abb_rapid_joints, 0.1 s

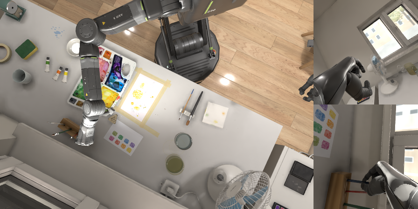R joints -15 79 14 79 32 -39 3, 423 -776 124, -2 -73 -68, 100 -7 5, 0, tips 15 37 124, 17 54 125, 6 45 63, -10 43 56, -22 42 51. L joints 103 67 -100 110 24 5 71, 550 156 322, 49 -60 -63, -47 43 -77, 15, tips 17 -26 106, 17 -68 108, 6 -44 75, -10 -40 66, -22 -39 59. Torso joints 241. Camera 463 -409 1149, -8 3 -100, 31 95 0
T_ROB_R: MoveAbsJ [-14.7,79.4,13.6,78.9,31.7,-38.5,2.9], vmax, fine, tool0;
T_ROB_R: g_MoveTo 0.0;
T_ROB_R: Set_thumb [14.7,37.4,123.9];
T_ROB_R: Set_index [16.5,53.6,125.1];
T_ROB_R: Set_middle [6.5,45.0,62.8];
T_ROB_R: Set_ring [-10.1,43.1,55.8];
T_ROB_R: Set_little [-21.8,41.7,51.0];
T_ROB_L: MoveAbsJ [102.8,67.2,-100.4,110.0,24.1,5.4,71.5], vmax, fine, tool0;
T_ROB_L: g_MoveTo 14.6;
T_ROB_L: Set_thumb [16.9,-26.1,106.4];
T_ROB_L: Set_index [17.1,-67.8,107.7];
T_ROB_L: Set_middle [6.5,-43.5,74.5];
T_ROB_L: Set_ring [-9.9,-40.4,66.0];
T_ROB_L: Set_little [-21.7,-39.4,59.0];
Set_torso [240.7];

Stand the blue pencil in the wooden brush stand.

T_ROB_R: MoveAbsJ [-14.5,79.6,13.2,78.4,32.4,-38.1,2.8], vmax, fine, tool0;
T_ROB_R: g_MoveTo 0.5;
T_ROB_R: Set_thumb [15.2,38.9,123.4];
T_ROB_R: Set_index [17.0,52.2,124.6];
T_ROB_R: Set_middle [6.4,45.1,63.1];
T_ROB_R: Set_ring [-10.2,43.4,55.6];
T_ROB_R: Set_little [-21.1,40.9,51.8];
T_ROB_L: g_MoveTo 14.7;
T_ROB_L: Set_thumb [17.1,-26.8,106.4];
T_ROB_L: Set_index [16.9,-67.8,107.6];
T_ROB_L: Set_middle [6.5,-43.6,73.8];
T_ROB_L: Set_ring [-9.9,-40.4,65.4];
T_ROB_L: Set_little [-21.5,-39.4,59.1];
